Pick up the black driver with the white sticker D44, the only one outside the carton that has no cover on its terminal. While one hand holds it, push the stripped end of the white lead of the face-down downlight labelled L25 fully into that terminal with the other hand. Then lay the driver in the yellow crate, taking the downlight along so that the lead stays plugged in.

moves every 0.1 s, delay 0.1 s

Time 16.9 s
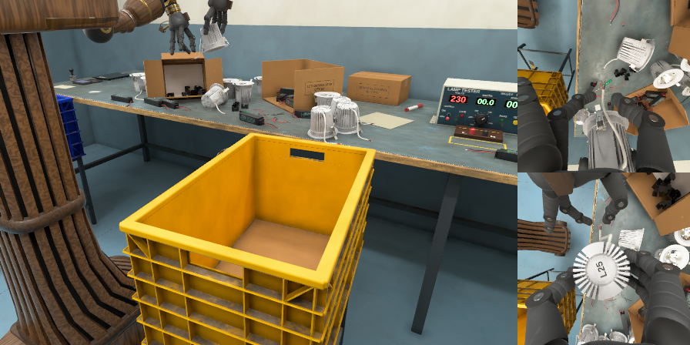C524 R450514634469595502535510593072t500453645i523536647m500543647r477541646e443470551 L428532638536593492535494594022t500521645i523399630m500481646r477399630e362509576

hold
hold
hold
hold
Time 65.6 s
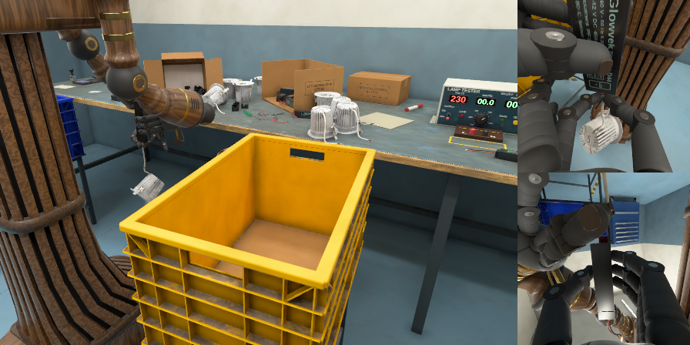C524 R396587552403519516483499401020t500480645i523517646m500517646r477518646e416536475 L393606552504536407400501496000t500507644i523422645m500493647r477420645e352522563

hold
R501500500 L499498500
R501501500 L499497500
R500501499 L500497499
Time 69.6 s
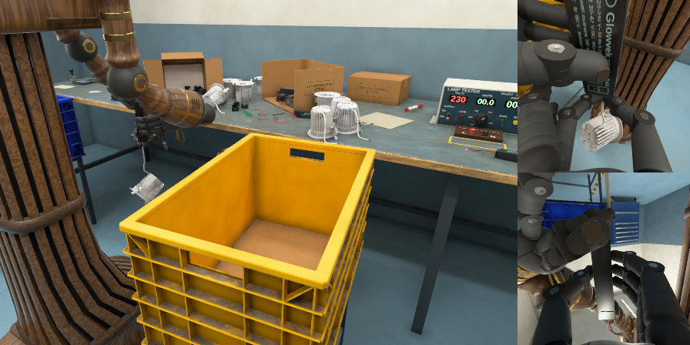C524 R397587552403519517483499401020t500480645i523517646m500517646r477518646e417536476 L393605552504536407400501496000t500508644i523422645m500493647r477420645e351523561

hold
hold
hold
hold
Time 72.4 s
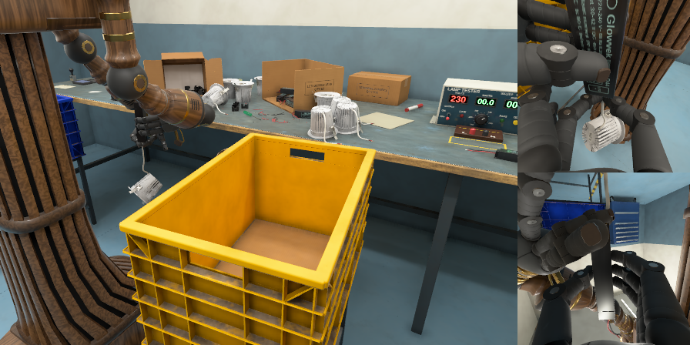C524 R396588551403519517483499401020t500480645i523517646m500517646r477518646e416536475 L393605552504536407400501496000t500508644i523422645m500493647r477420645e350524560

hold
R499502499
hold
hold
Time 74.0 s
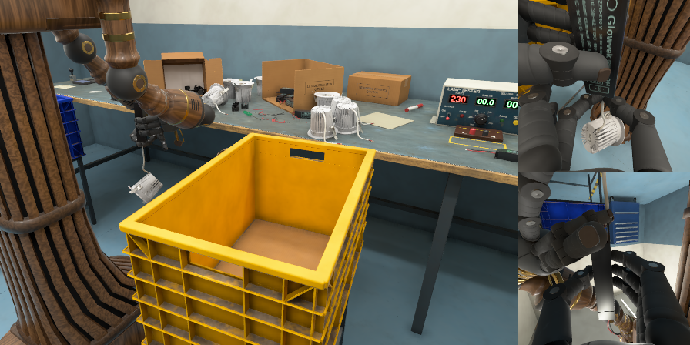C524 R396588551403519517483500401020t500480645i523517646m500517646r477518646e416536475 L393605552504536407400501496000t500508644i523422645m500493647r477420645e350524559

hold
hold
hold
Rt500530484i500484494m500483494r500484494
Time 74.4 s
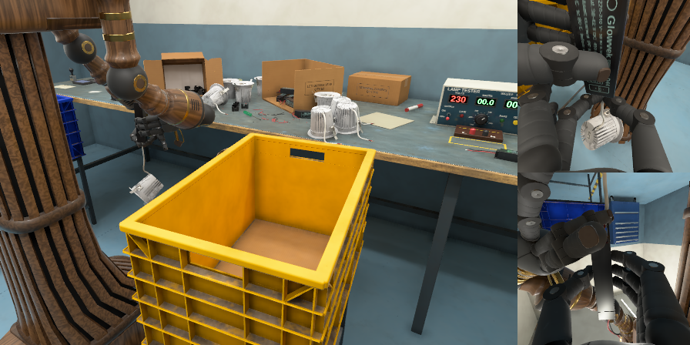C524 R396588551403519516483500401020t500480645i523517646m500517646r477518646e416536475 L393605552504536407400501495000t500508644i523422645m500493647r477420645e350524559

hold
hold
hold
L501498501
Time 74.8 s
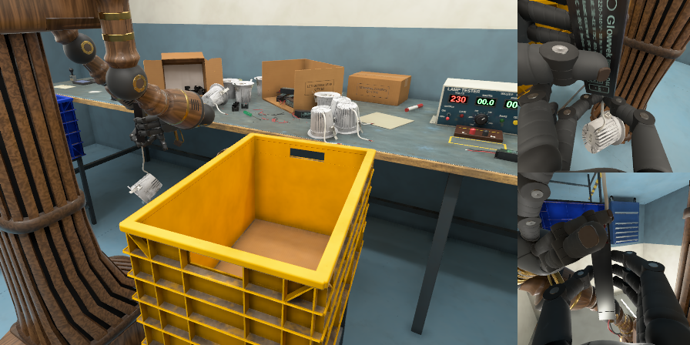C524 R396588551403519516483500401020t500480645i523517646m500518646r477518646e416536475 L393605552504536407400501496000t500508644i523422645m500493647r477420645e350524559

hold
hold
hold
hold
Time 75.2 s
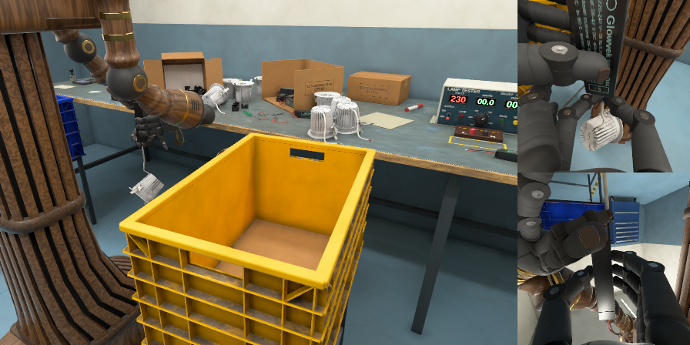C524 R396588551403519517483500401020t500480644i523517646m500518646r477518646e416536475 L393605552504536407400501496000t500508644i523422645m500493647r477420645e351524560

hold
hold
hold
hold
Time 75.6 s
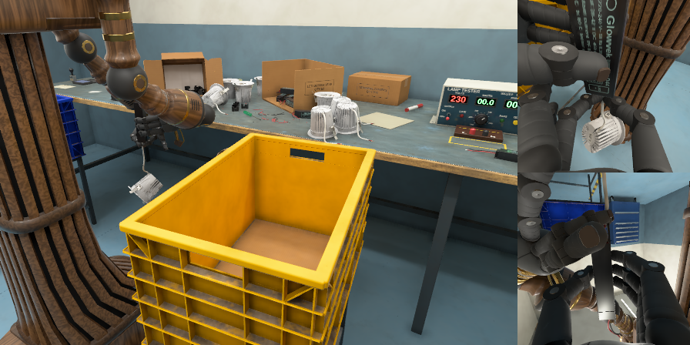C524 R397588551403519517483500401020t500480644i523517646m500518646r477518646e417536475 L393605552504536407400501496000t500508644i523422645m500493647r477420645e351524560

hold
hold
hold
hold
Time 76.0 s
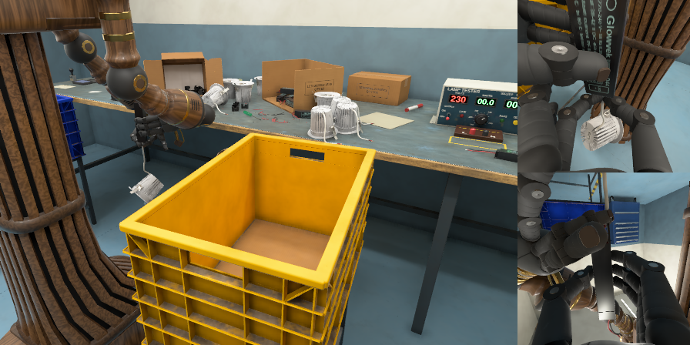C524 R397588551403519517483500401020t500480644i523517646m500518646r477518646e417536475 L393605552504536407400501496000t500508644i523422645m500493647r477420645e351524560

hold
hold
hold
hold
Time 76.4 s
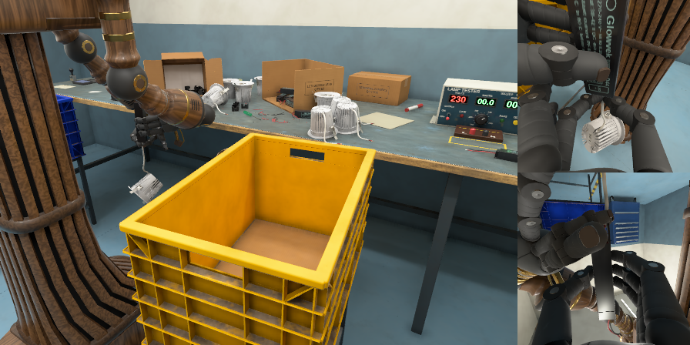C524 R397588551403519517483500401020t500480644i523517646m500518646r477518646e417536475 L393605552504536407400501496000t500508644i523422645m500493647r477420645e351524560

hold
hold
hold
hold
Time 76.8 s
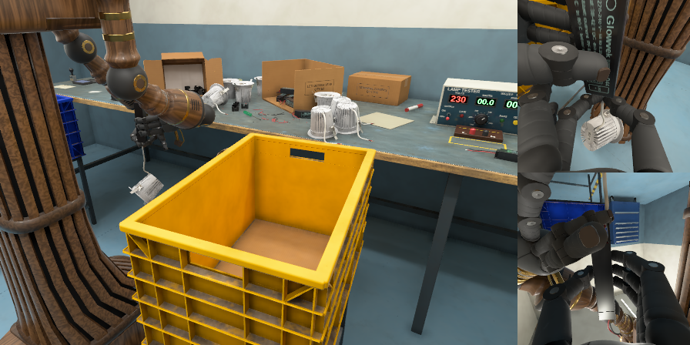C524 R397588551403519517483500401020t500480644i523517646m500518646r477518646e417536475 L393605552504536407400501496000t500508644i523422645m500493647r477420645e351524560

hold
hold
hold
hold
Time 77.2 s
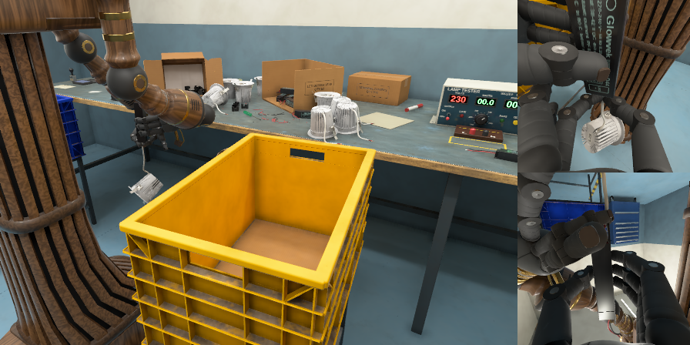C524 R397588551403519517483500401020t500480644i523517646m500518646r477518646e417536475 L393605552504536407400501496000t500508644i523422645m500493647r477420645e351524560

hold
hold
hold
hold
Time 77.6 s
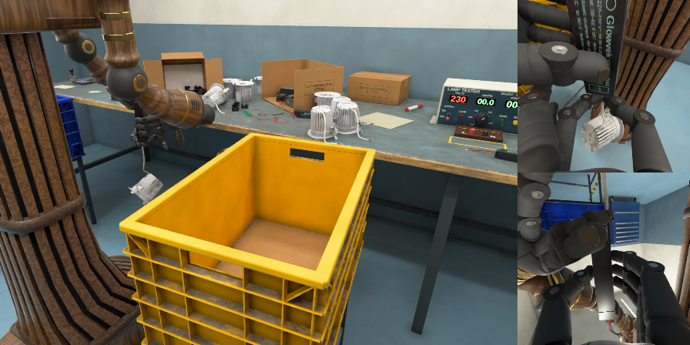C524 R397588551403519517483499401020t500480644i523517646m500518646r477518646e417536475 L393605552504536407400501496000t500508644i523422645m500493647r477420645e351524560

hold
hold
hold
hold
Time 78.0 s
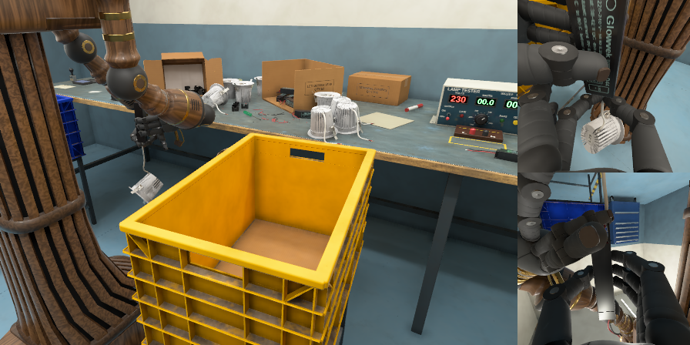C524 R396588551403519517483500401020t500480644i523517646m500518646r477518646e417536475 L393605552504536407400501496000t500508644i523422645m500493647r477420645e351524560

hold
hold
hold
hold
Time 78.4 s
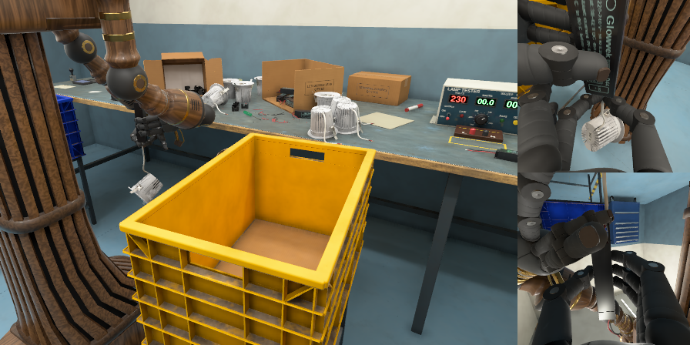C524 R397588551403519517483500401020t500480644i523517646m500518646r477518646e417536475 L393605552504536407400501496000t500508644i523422645m500493647r477420645e351524560

hold
hold
hold
hold
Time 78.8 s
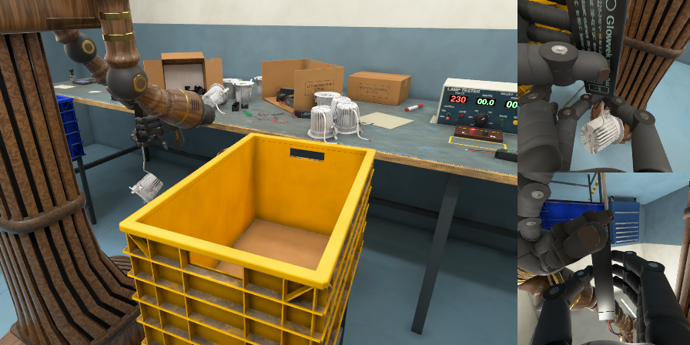C524 R397588551403519517483500401020t500480644i523517646m500518646r477518646e417536475 L393605552504536407400501496000t500508644i523422645m500493647r477420645e351524560

hold
hold
hold
hold
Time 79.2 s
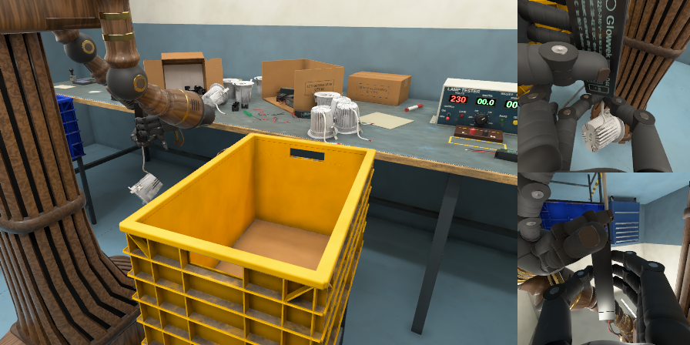C524 R397588551403519517483500401020t500480644i523517646m500518646r477518646e417536475 L393605552504536407400501496000t500508644i523422645m500493647r477420645e351524560

hold
hold
hold
hold
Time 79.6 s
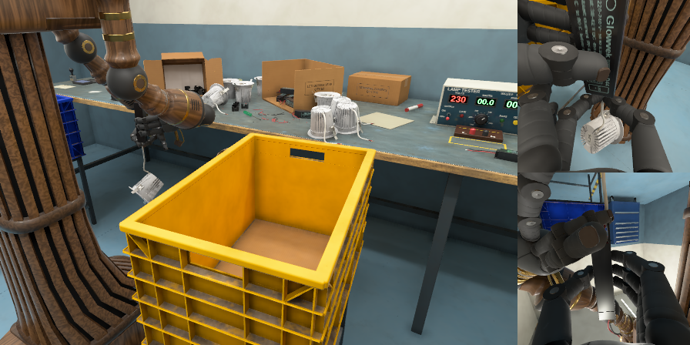C524 R397588551403519517483500401020t500480644i523517646m500518646r477518646e417536475 L393605552504536407400501496000t500508644i523422645m500493647r477420645e351524560

hold
hold
hold
hold
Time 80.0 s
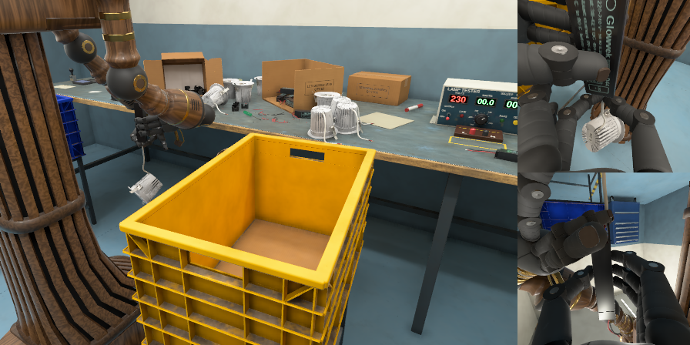C524 R397588551403519517483500401020t500480644i523517646m500518646r477518646e417536475 L393605552504536407400501496000t500508644i523422645m500493647r477420645e351524560

hold
R498503498
R498504497
R498505497
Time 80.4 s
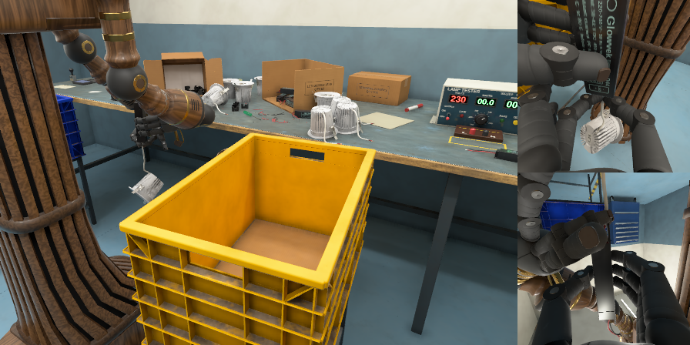C524 R396588551403519517483500401020t500480644i523517646m500518646r477518646e416536475 L393605551504536407400501496000t500508644i523422645m500493647r477420645e350524559

R498506496
hold
hold
hold
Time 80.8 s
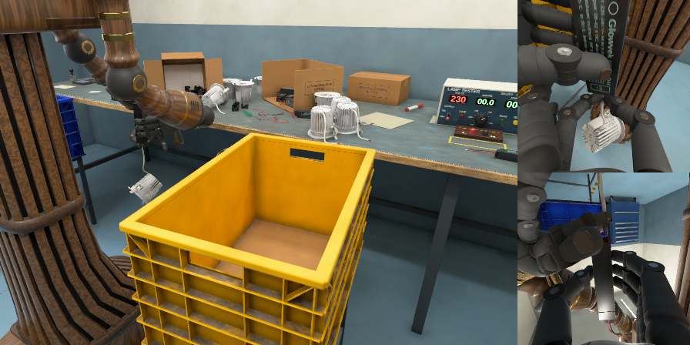C524 R396588550403519517483500401020t500480644i523518646m500518646r477518646e416536475 L393605551504536407400501496000t500508644i523422645m500493647r477420645e350524559

hold
hold
hold
hold
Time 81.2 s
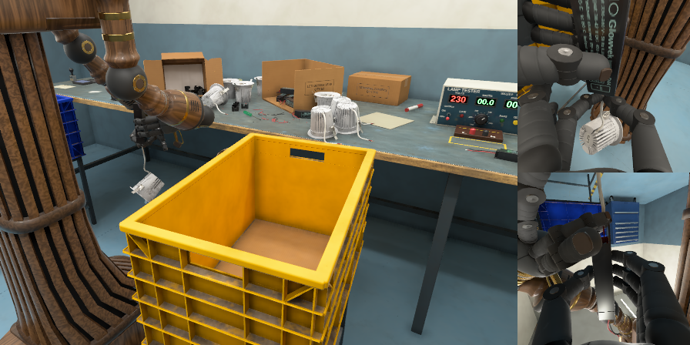C524 R396588550403519516483500401020t500480644i523518646m500518646r477518646e416536475 L393605552504536407400501496000t500508644i523422645m500493647r477420645e350524560

hold
hold
hold
R499504499
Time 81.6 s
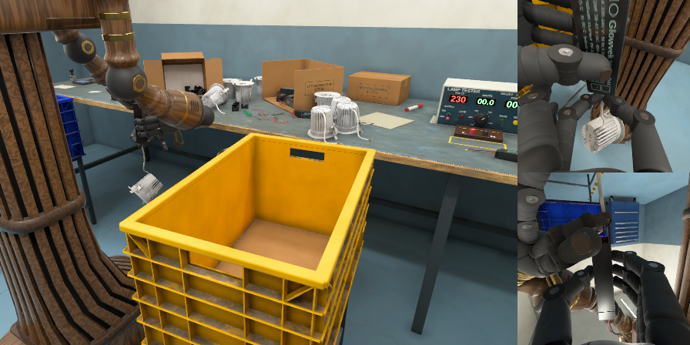C524 R396588550403519516483500401020t500480644i523518646m500518646r477518646e416536475 L393605552504536407400501496000t500508644i523422645m500493647r477420645e350524559

hold
hold
hold
hold
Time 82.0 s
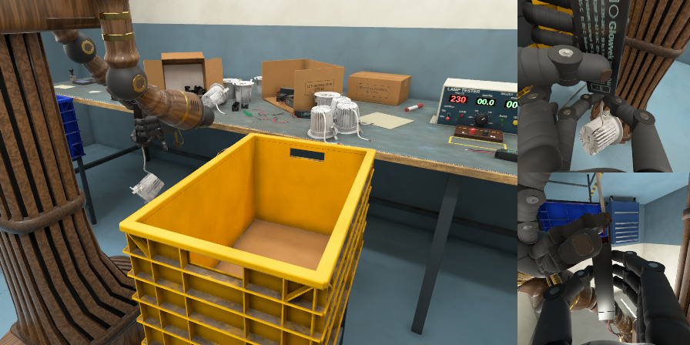C524 R396589550403519516483499401020t500480644i523518646m500518647r477518646e416536475 L393605552504536407400501496000t500508644i523422645m500493647r477420645e350524560

hold
hold
hold
hold
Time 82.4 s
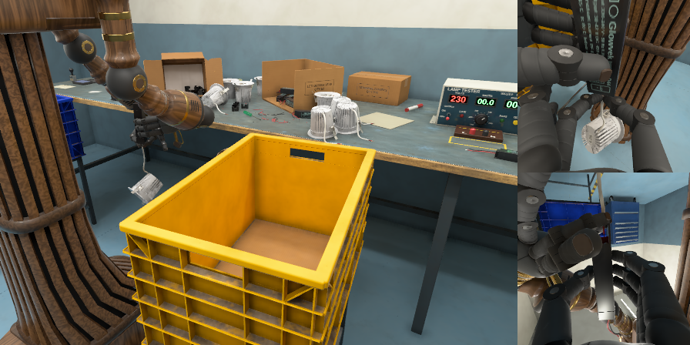C524 R396589550403519516483499401020t500480644i523518646m500518647r477518646e416536475 L393605552504536407400501496000t500508644i523422645m500493647r477420645e350524560

hold
hold
hold
hold
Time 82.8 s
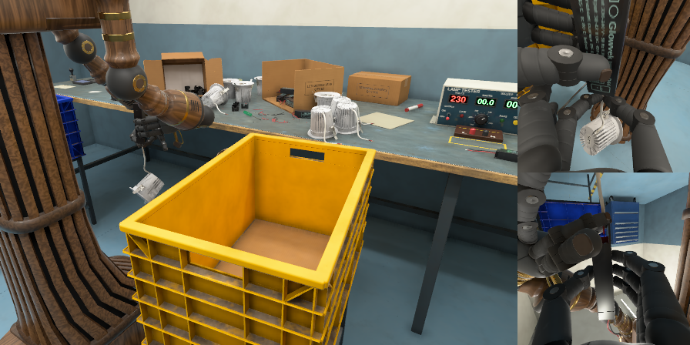C524 R396589550403519516483499401020t500480644i523518646m500518647r477518646e416536475 L393605552504536407400501496000t500508644i523422645m500493647r477420645e350524560

hold
hold
hold
hold
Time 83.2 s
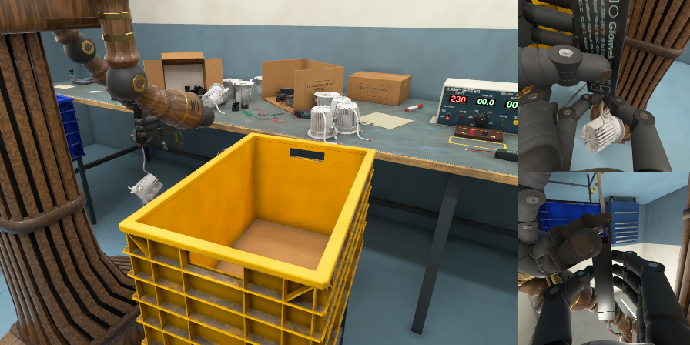C524 R396589550403519516483499401020t500480644i523518646m500518647r477518646e416536475 L393605552504536407400501496000t500508644i523422645m500493647r477420645e350524560

hold
hold
hold
hold
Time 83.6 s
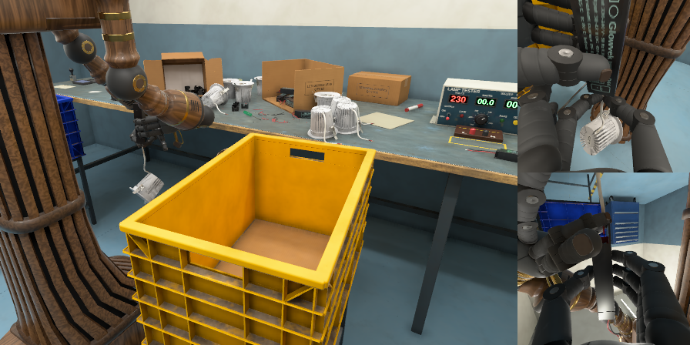C524 R396589550403519516483499401020t500480644i523518646m500518647r477518646e416536475 L393605552504536407400501496000t500508644i523422645m500493647r477420645e350524560

hold
hold
hold
hold
